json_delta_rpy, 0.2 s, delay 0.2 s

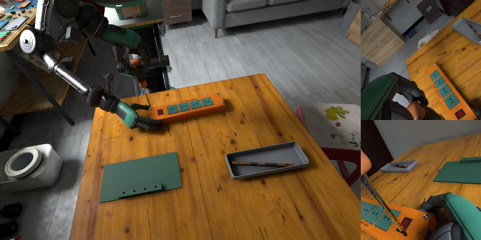R 475 31 705, -24 80 -55, 96 27 -1, 68, tips 15 7 124, 24 92 125, 6 90 125, -10 43 56, -22 42 51. L 460 26 913, -4 2 -100, 2 -100 -2, 24, tips 16 -27 124, 23 -65 125, 6 -67 126, -10 -43 56, -21 -38 54. Base. Camera 969 127 1237, -64 1 -77, 13 99 -10

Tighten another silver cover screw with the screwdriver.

{"right": {"grip": 0.56}, "left": {"grip": 0.09}}
